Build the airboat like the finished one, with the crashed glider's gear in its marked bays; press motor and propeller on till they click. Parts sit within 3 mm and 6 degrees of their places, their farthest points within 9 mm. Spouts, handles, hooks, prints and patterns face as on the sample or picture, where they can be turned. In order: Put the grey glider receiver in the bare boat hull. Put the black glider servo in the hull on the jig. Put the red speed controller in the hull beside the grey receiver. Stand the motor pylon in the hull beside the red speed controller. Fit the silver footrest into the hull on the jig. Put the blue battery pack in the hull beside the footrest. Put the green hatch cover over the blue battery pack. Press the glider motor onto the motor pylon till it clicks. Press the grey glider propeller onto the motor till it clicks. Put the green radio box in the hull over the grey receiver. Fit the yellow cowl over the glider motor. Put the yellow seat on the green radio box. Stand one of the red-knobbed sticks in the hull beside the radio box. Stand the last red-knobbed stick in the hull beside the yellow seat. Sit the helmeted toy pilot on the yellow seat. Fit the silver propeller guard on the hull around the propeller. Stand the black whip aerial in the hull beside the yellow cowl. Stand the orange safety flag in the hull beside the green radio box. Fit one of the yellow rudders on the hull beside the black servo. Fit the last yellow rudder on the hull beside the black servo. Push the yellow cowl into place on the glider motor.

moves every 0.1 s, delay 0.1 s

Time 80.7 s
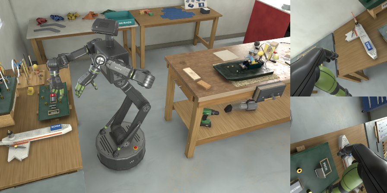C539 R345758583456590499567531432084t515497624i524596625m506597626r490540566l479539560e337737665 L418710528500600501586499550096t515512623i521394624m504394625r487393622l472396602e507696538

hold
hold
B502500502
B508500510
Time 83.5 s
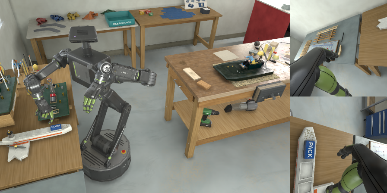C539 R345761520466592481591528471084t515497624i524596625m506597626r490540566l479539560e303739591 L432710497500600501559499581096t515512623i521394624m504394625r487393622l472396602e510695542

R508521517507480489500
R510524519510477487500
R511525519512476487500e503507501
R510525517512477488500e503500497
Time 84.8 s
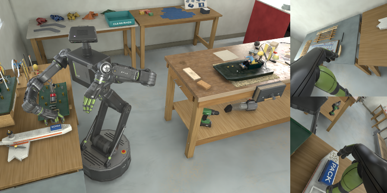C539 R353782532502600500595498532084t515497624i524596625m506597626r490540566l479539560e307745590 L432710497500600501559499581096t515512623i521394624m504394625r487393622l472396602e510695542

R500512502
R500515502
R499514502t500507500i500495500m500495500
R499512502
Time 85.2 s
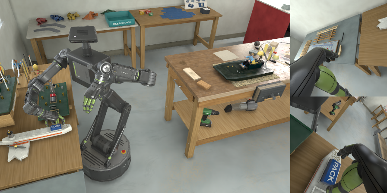C539 R353786532502600500595498531084t515497624i524596625m506597626r490540566l479539560e308747591 L432710497500600501559499581096t515512623i521394624m504394625r487393622l472396602e510695542

R500509501t500506500i500495500m500495500
R500504501t500506500i500495500m500495500
Rt500506500i500495500m500495500
Rt500506500i500495500m500495500
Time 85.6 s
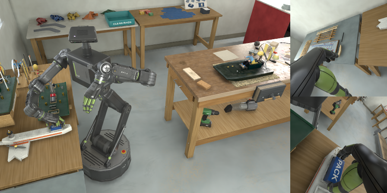C539 R353790532502600500595498531070t515505624i524590625m506590626r490540566l479539560e308749591 L432710497500600501559499581096t515512623i521394624m504394625r487393622l472396602e510695542

Rt500502500i500499500m500499500
Rt500509500i500496500m500497499r500500499l500500499
Rt500518499i499492500m500493499r500500497l500500497
Rt501523498i499489500m500490498l501500497
Rr500500497
R500498502t501522498i499488500m500488499r500500497l501501498
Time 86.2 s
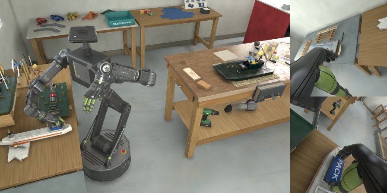C539 R353790532502600500595498531065t515508624i523588625m507588625r490540564l479539557e308749591 L432710497500600501559499581096t515512623i521394624m504394625r487393622l472396602e510695542

R499491503l500500498
R497485506r500500497l500500498
R491483518t502523498m499489499r500500497l500500498
R486486531
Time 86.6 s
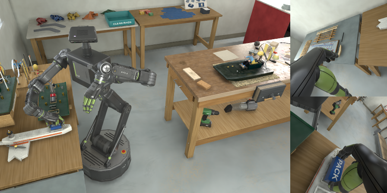C539 R352787533502600500595499531064t515508624i523587625m507587625r490540561l479540555e307748592 L432710497500600501559499581096t515512623i521394624m504394625r487393622l472396602e510695542

R481491542r500501497l500501498
R479496548e472504540
R479500552
R481501551r499501499l500501499
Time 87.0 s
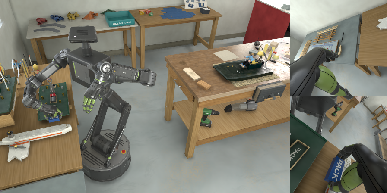C539 R344784551501600499595499531064t515508624i523587625m506588625r491541557l479541552e293751611 L432710497500600501559499581096t515512623i521394624m504394625r487393622l472396602e510695541

R484501547501500500500
R486500541
R489503530t501522498r500502499
R493507518
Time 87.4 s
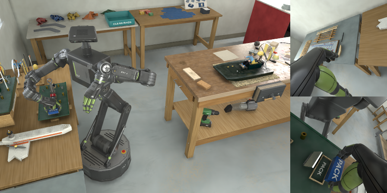C539 R337784570501600500595499531064t515508624i523587625m506587625r490542556l478542551e287751628 L432710497500600501559499581096t515512623i521394624m504394625r487393622l472396602e510696541

R497506508
hold
hold
hold
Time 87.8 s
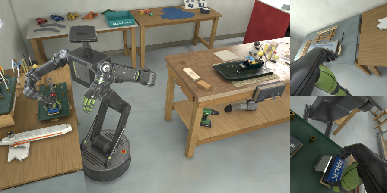C539 R336787573502600500595499531064t515508624i523587625m506587625r490543556l478542551e287752630 L432710497500600501559499581096t515512623i521394624m504394625r487393622l472396602e510696541

R499499502
R499500502
R498501502
R498502501500499501500
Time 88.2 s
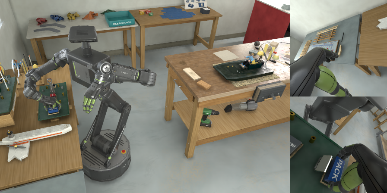C539 R336787573501600500595499531064t515508624i523587625m506587625r490543556l478542551e287752630 L432710497500600501559499581096t515512623i521394624m504394625r487393622l472396602e510696541

R499502501
R500503501t500522498i500488500
R500504501
R499505502
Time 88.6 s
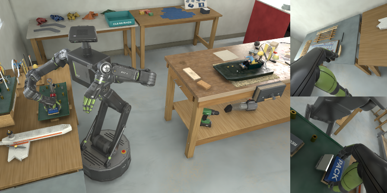C539 R335788573501600500595499532064t515508624i523587625m506587625r490543556l478542551e287752630 L432710497500600501559499581096t515512623i521394624m504394625r487393622l472396602e510696541

R499505502
R500505502
R500504501
R500499501
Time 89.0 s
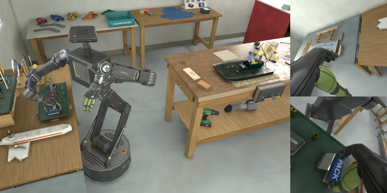C539 R335790573501600500595499532064t515508624i524587626m506587625r490543556l478542551e287753630 L432710497500600501559499581096t515512623i521394624m504394625r487393622l472396602e510696541

hold
hold
hold
hold
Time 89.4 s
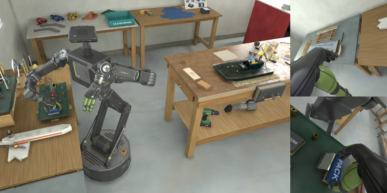C539 R335790573501600500595499532066t515506624i524588625m506588625r490543556l478542551e287753630 L432710497500600501559499581096t515512623i521394624m504394625r487393622l472396602e510696541

hold
Rt501515499i499493500m500493499
Rt500503500i500498500m500498500
Rt500498500i500502500m500501500
Rt500497500i500504500m500504500
Rt500493500i500507500m500507500r500499501l500500501
Rt500493500m500507500r500498504
Rt500495500i500502500m500503500r500499503l501498505
Rt500499500r500498506l500499503
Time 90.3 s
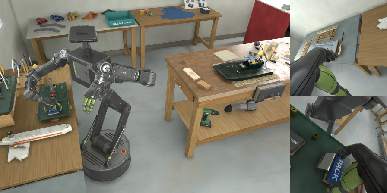C539 R335790573501600500595499532080t515499624i524595626m506595626r490542558l478542552e287753630 L432710497500600501559499581096t515512623i521394624m504394625r487393622l472396602e510696541

Rm500499500r500499504l501497504
Rr500500504l501498503
Rr500500502l501499503
R500498501r500500502
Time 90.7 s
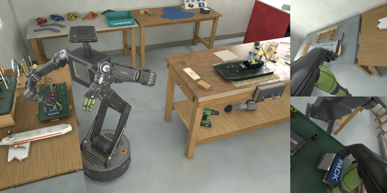C539 R335790573501600500595499532080t514499624i524594626m506595626r490541563l479538557e287753630 L432710497500600501559499581096t515512623i521394624m504394625r487393622l472396602e510696541

R500496501t501509500i500493500m500492500r500499502l500501502
R500490501t501512500i500489500m500488500
R499483502500501500500t500512500i500489500m500488500
R496475504500505500500t500501500i500499500m500499500
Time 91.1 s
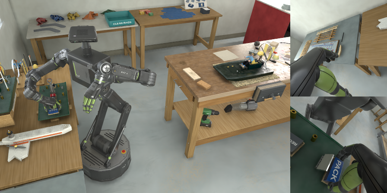C539 R335786573500600500595499532059t515509624i524584626m506584626r490540566l479539560e287752629 L432710497500600501559499581096t515512623i521394624m504394625r487393622l472396602e510696541

R490469508500510500500t500508500i500497500m500496499r500500499l500500499
R482466514500515500500t500499500i500499500m500499500r500501500l500499500
R475467520500518500500t500511500i500489500m500488500r500500501l500499500
R471469523500520500500t500511500i500488500m500488500r500500501l500500501
